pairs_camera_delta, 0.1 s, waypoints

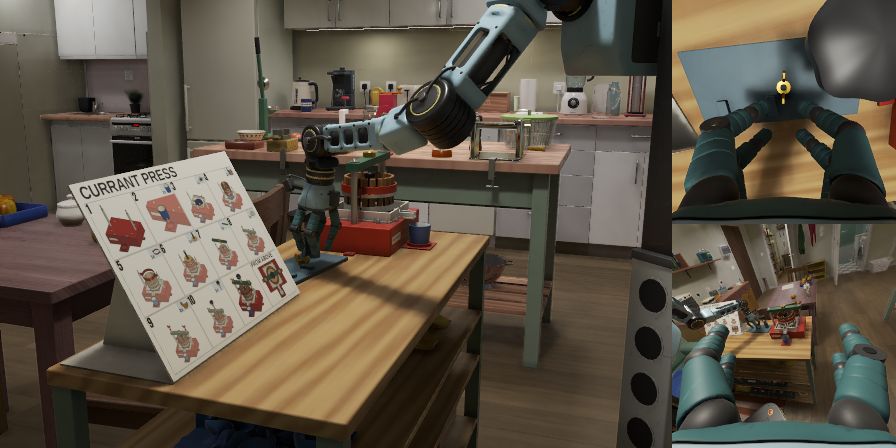R 709 -394 1643, -97 18 15, 16 2 99, 112, tips 19 -66 131, 19 66 131, -19 66 131, -19 -66 131. L -45 42 1508, -9 96 28, 58 -18 79, 27, tips 19 21 131, 19 -22 131, -19 -22 131, -19 22 131. Base. Camera 424, 0 -98 -21

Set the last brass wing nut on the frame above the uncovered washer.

R: position x=+0 y=+0 z=+0 rotation rx=+0.3 ry=-0.2 rz=+0.1 thumb thumb_x=+0 thumb_y=+0 thumb_z=+0 ring ring_x=+0 ring_y=+0 ring_z=+0 | L: position x=-1 y=+25 z=+4 grip=-11 thumb thumb_x=+0 thumb_y=-5 thumb_z=+0 index index_x=+0 index_y=+5 index_z=+0 middle middle_x=+0 middle_y=+5 middle_z=+0 ring ring_x=+0 ring_y=-5 ring_z=+0 | base forward=-1 left=+0 turn_left=+0.0
